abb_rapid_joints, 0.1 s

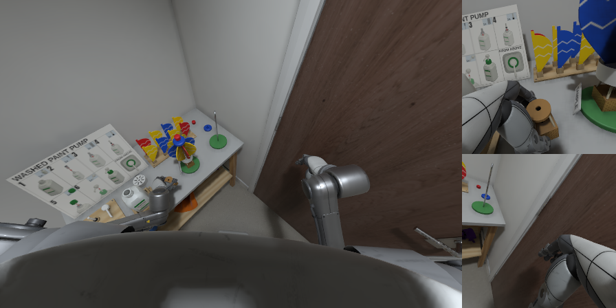R joints -11 14 -15 143 0 -94 18, 409 -264 1020, 0 0 -100, 100 0 0, 104, tips 9 -10 133, 25 112 135, 7 113 135, -11 113 131. L joints -3 49 -59 100 -24 -66 151, 417 368 786, 36 -18 -92, -45 -89 0, 41, tips 14 -21 134, 26 -78 135, 7 -79 135, -11 -43 68. Torso joints 916. Base. Head 5 57. Camera 122 7 1601, 54 4 -84, 8 -100 0
T_ROB_R: MoveAbsJ [-10.6,13.6,-15.4,142.9,-0.3,-93.7,17.9], vmax, fine, tool0;
T_ROB_R: g_MoveTo 103.7;
T_ROB_R: Set_thumb [8.8,-10.0,133.1];
T_ROB_R: Set_index [24.9,112.2,134.9];
T_ROB_R: Set_middle [6.5,112.7,135.3];
T_ROB_R: Set_ring [-11.4,113.1,131.3];
T_ROB_L: MoveAbsJ [-2.8,49.4,-59.5,99.8,-24.1,-65.8,150.5], vmax, fine, tool0;
T_ROB_L: g_MoveTo 40.9;
T_ROB_L: Set_thumb [13.8,-21.4,134.1];
T_ROB_L: Set_index [25.6,-78.4,135.4];
T_ROB_L: Set_middle [6.5,-78.5,135.1];
T_ROB_L: Set_ring [-11.0,-43.1,68.1];
Set_torso [915.8];
Set_base [0.0,0.0,0.0];
Set_head [4.5,57.4];

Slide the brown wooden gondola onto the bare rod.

T_ROB_L: MoveAbsJ [-2.9,49.7,-59.3,100.5,-23.9,-66.2,150.2], vmax, fine, tool0;
T_ROB_L: g_MoveTo 25.9;
T_ROB_L: Set_thumb [15.8,-42.7,129.0];
T_ROB_L: Set_index [24.6,-66.3,133.2];
T_ROB_L: Set_middle [5.9,-67.6,132.1];
T_ROB_L: Set_ring [-11.0,-43.1,65.8];
